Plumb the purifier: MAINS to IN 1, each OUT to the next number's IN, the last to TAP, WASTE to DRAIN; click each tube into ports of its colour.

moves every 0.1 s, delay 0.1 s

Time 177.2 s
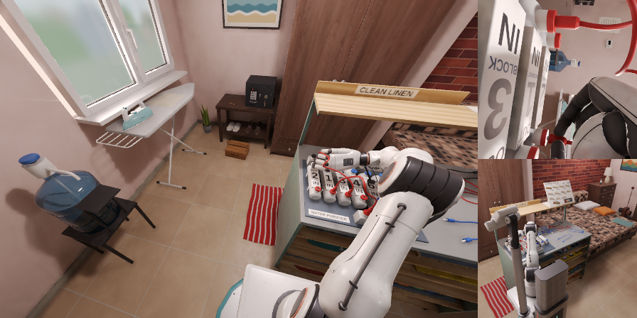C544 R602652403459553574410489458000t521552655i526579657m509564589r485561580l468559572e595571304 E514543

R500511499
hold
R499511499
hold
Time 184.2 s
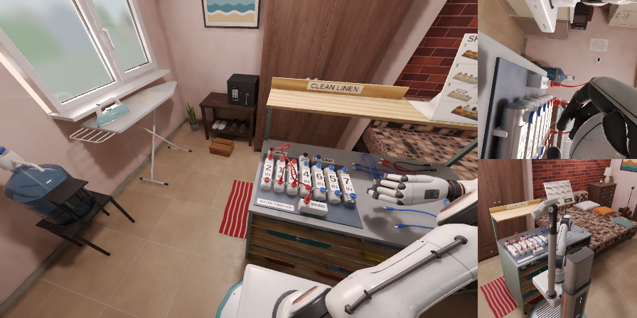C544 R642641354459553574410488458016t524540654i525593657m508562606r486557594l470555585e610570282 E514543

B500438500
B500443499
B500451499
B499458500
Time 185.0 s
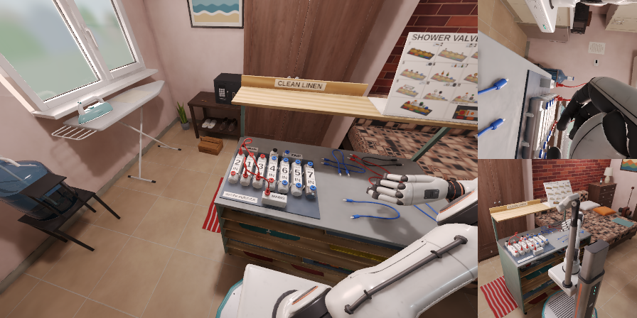C544 R642641355458552574410488458016t524540654i525593657m508562606r486557594l470555585e610570282 E514543

hold
R499499500 B500500500
R502500503503498497500
R504501505507496495500
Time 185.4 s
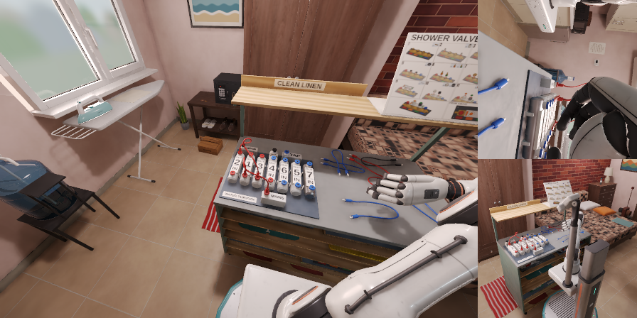C544 R643641355459552575410490457016t524540654i525593657m508562606r486557594l470555585e611571282 E514543

R504501507508496494500
R504501508509496493500
R506502511513493489500
R508503514518490485500
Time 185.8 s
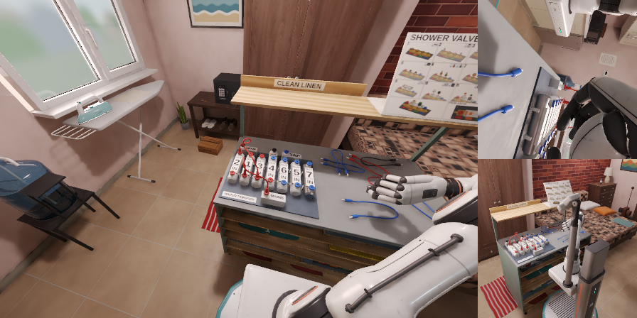C544 R645642359457545579414508449016t524540654i525593657m508562606r486557594l470555585e612573284 E514543

R509503515520489484500
R509502514520489483500
R509502512520489483500
R508502512520489483500
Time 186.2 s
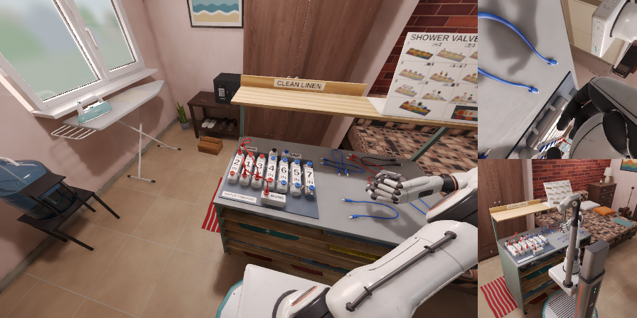C544 R649643366452531582430543443016t524540654i525593657m508562606r486557594l470555585e612575286 E514543

R508503511519488482500
R508502511519488482500
R508501511519488482500
R507502511519488482500
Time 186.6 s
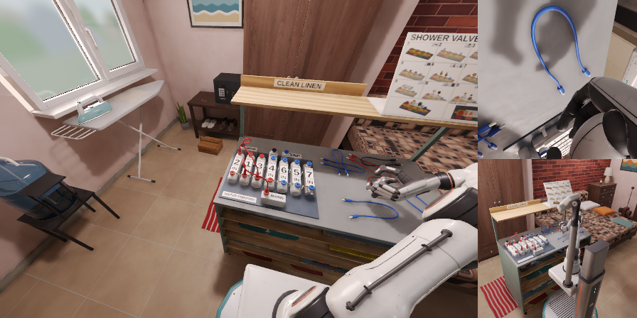C544 R652644370444521580452570447016t524540654i525593657m508562606r486557594l470555585e612576287 E514543

R507502511518488481500
R508502511518488481500
R508501511517488481500
R507501510516488481500
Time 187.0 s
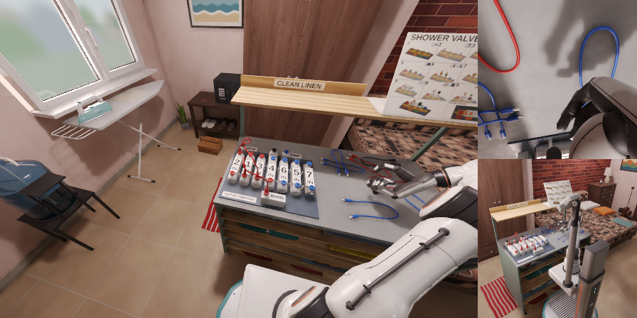C544 R655645376432516571487593466016t524540654i525593657m508562606r486557594l470555585e612577288 E514543

R507501511516488480500
R507501511516488480500
R507501511515488480500
R508501511515488479500
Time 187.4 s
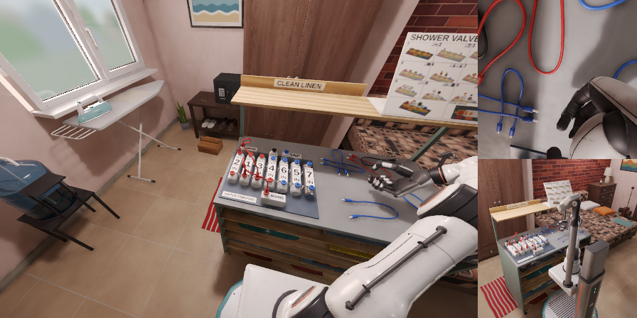C544 R658647380423521560520598490016t524540654i525593657m508562606r486557594l470555585e611576289 E514543

R508501511514488478500
R508501512513488478500
R507500512513487477500
R507500512512487477500
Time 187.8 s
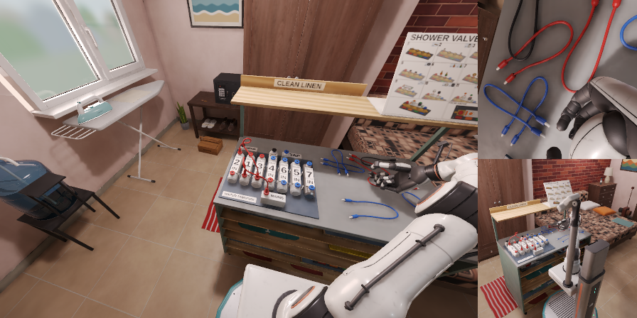C544 R661649384420533551545588514016t524540654i525593657m508562606r486557594l470555585e610575290 E514543

R508500513511488477500
R508500513510489477500
R508500513510489476500
R508500514509489475500
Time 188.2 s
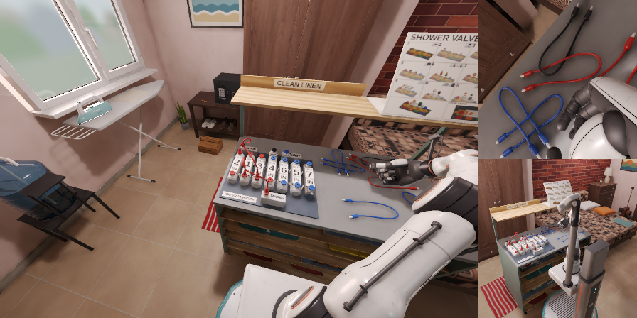C544 R665651390425552541566565538016t524540654i525593657m508562606r486557594l470555585e608573291 E514543

R508501515508489475500
R508501516507489474500
R509501517506490474500
R509502518505490474500
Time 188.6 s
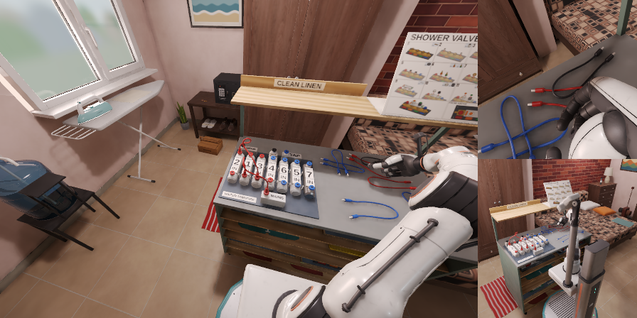C544 R671653397444575535575529559016t524540654i525593657m508562606r486557594l470555585e604570292 E514543

R508505518503491474500
R506508519503492475500
R500512515502495482500
R495516508501498490500
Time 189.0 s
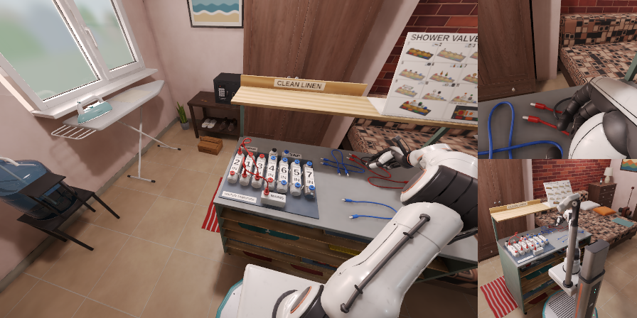C544 R675657404465588532572503569016t524540654i525593657m508562606r486557594l470555585e601569295 E514543

R495511503501499495500
hold
hold
R499498499500501500500
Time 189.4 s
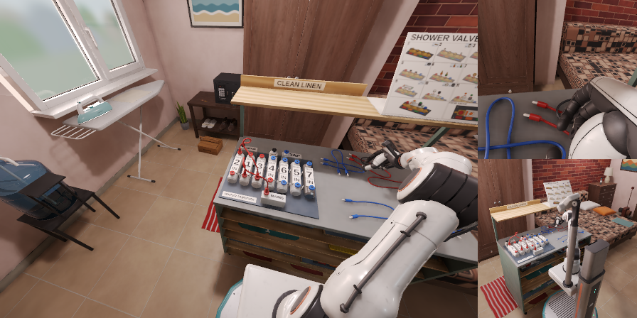C544 R674661406470590532571498571016t524540654i525593657m508562606r486557594l470555585e600569296 E514543

hold
R498497505499499501500t499495501i499506500
R495495513498497502500t498490505i498511504
R494494520496494503500t496486513i497515514
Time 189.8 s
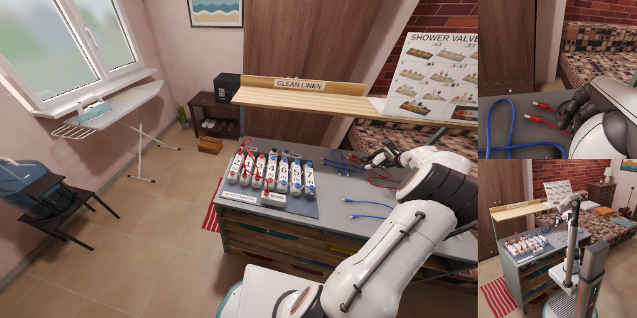C544 R674660408468590530570501572023t523535656i524599658m508562606r486557594l470555585e600571297 E514543

R493494524495492505500t498486518i498512517
R495497523495492505500t499491514
R497503520496494504500t501495507i500502505
R500508516497496503500t500499502
